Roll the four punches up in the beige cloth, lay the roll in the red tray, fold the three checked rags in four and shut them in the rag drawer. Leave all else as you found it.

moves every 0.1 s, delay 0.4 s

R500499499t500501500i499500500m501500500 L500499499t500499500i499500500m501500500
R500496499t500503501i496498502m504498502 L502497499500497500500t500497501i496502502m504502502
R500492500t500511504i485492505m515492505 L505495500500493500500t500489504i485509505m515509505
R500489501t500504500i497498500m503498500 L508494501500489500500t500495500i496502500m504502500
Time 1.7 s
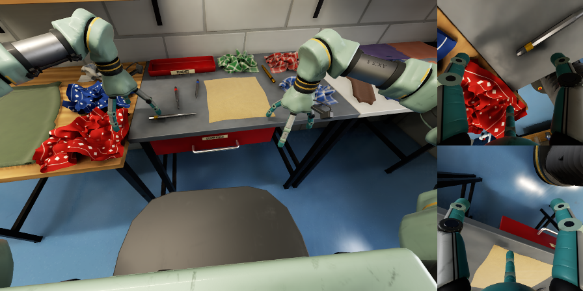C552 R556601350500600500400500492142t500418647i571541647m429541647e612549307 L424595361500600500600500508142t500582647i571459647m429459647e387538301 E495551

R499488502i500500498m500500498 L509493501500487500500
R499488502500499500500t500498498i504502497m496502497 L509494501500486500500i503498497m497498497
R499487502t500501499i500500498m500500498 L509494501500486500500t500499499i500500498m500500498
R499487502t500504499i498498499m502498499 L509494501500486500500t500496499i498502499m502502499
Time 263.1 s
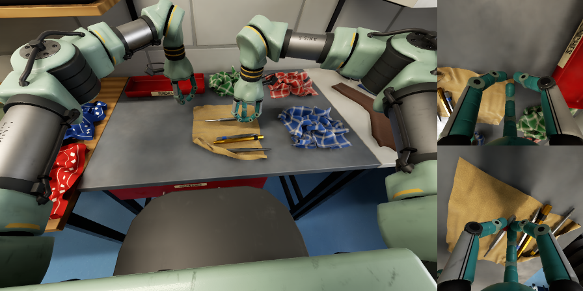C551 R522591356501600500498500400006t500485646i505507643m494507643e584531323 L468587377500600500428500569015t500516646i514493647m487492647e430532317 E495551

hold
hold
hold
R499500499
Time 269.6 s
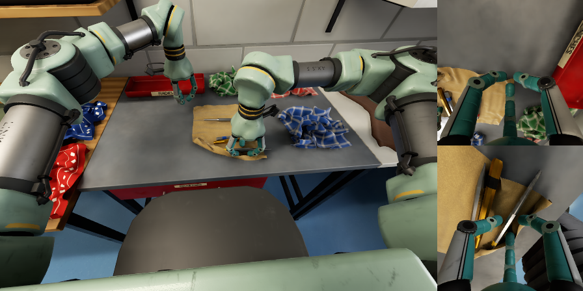C551 R520597325500600500502500400032t500476646i521512647m479512647e589536321 L468587377500600500428500569015t500516646i514493647m487492647e430532318 E495551

Rt500504500i496497500
Rt500504500i496497500m505498500
Rt500504500i496497500m504498500
Rt500501500i497498499m503498499
Rt500507498i491495496m509495496
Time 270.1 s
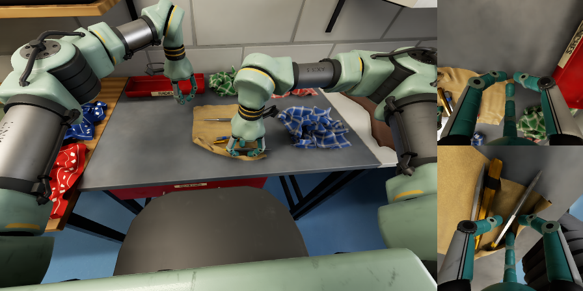C551 R520598325500600500502500400029t500477646i519512647m480511647e589536321 L468587377500600500428500569015t500516646i514493647m487492647e430532318 E495551

Rt500513494i484491491m516490491
Rt500516492i481489488m519489488
Ri486490491m514490491
hold
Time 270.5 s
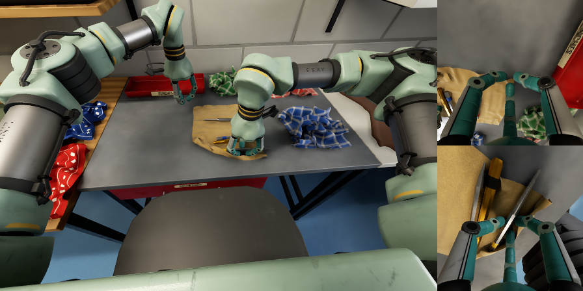C551 R519598325500600500502500400020t500481646i515508646m484509646e589536321 L468587377500600500428500569015t500516646i514493647m487492647e430532318 E495551

Rt500513494
hold
hold
hold
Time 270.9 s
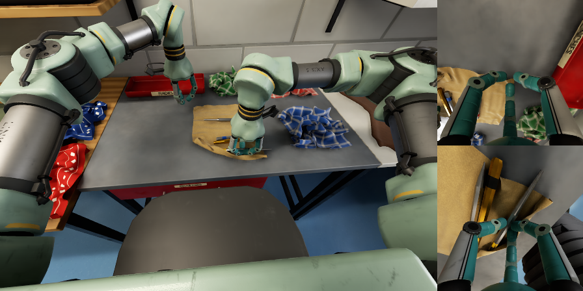C551 R519598325500600500502500400007t500485645i506507643m494507643e589536321 L468587377500600500428500569015t500516646i514493647m487492647e430532318 E495551

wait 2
R501499499
R502498500
R503497500
R504497501
R505496501
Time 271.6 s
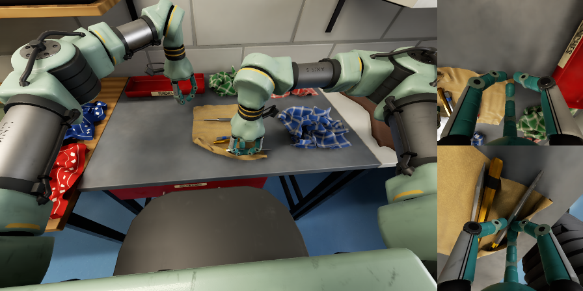C551 R519598325500600500502500400006t500485645i506507643m494508643e589536321 L468587377500600500428500569015t500516646i514493647m487492647e430532318 E495551

R507496501
R509495501
R512495501
R515494501
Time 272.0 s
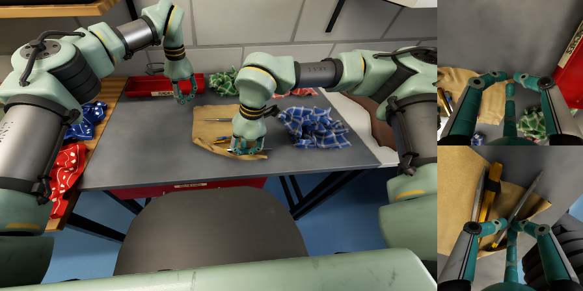C551 R521597326500600500502500400006t500485645i506507643m494508643e591536321 L468587377500600500428500569015t500516646i514493647m487492647e430532318 E495551

R517494501
R516494502
R513493502
R508491503
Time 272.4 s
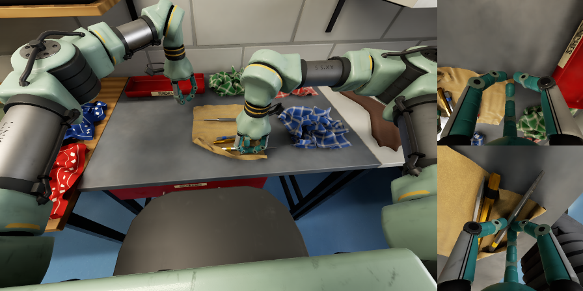C551 R524596326500600500502500400006t500485645i506507643m494508643e594535319 L468587377500600500428500569015t500516646i514493647m487492647e430532318 E495551

R504488504
R501485505
R500483507
R499484508
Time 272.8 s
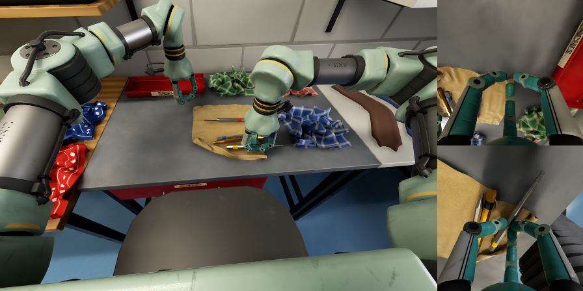C551 R529595327500600500502500400006t500485645i506507643m494508643e598534317 L468587377500600500428500569015t500516646i514493647m487492647e430532318 E495551

R498487510
R496491512499500500500
R494495514498500500500
R489497517496501500500
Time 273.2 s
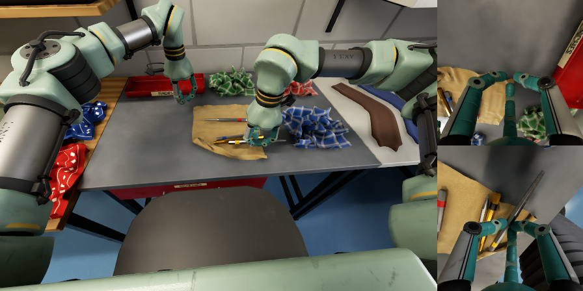C551 R530590330500600500502500400006t500485645i506507643m494508643e598531316 L468587377500600500428500569015t500516646i514493647m487492647e430532318 E495551

R485498520495501500500
R480498524494501500500
R476499526493500500500
R474499528492500500500
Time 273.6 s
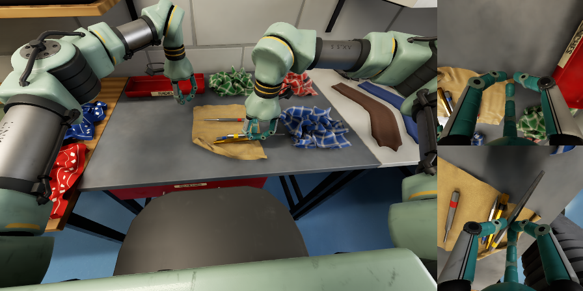C551 R528588334500600498502498400006t500485645i506507643m494508643e596530317 L468587377500600500428500569015t500516646i514493647m487492647e430532318 E495551

R473499528492501500500
R474499528492501500500
R475499526492501500500
R478499525492500500500
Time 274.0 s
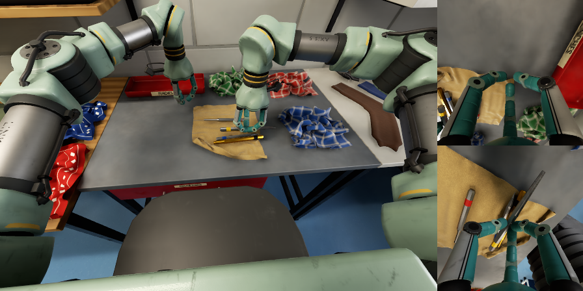C551 R521588343500599490501490401006t500485645i506507643m494508643e586530322 L468587377500600500428500569015t500516646i514493647m487492647e430532318 E495551

R481499523493500500500
R485500521494500500500
R488502519494501500500
R491504518494501500500
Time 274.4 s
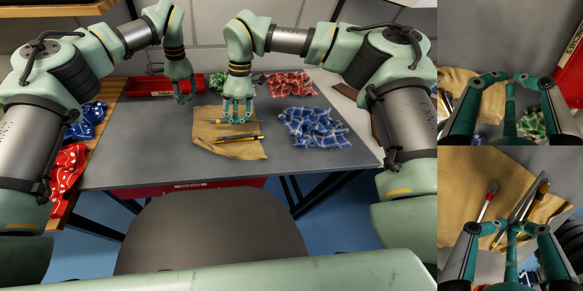C551 R513589352500598480500480402006t500485645i506507643m494508643e572529325 L468587377500600500428500569015t500516646i514493647m487492647e430532317 E495551

R492506518495500501500
R493507517495500501500
R494508515496500500500
R495507511497500500500
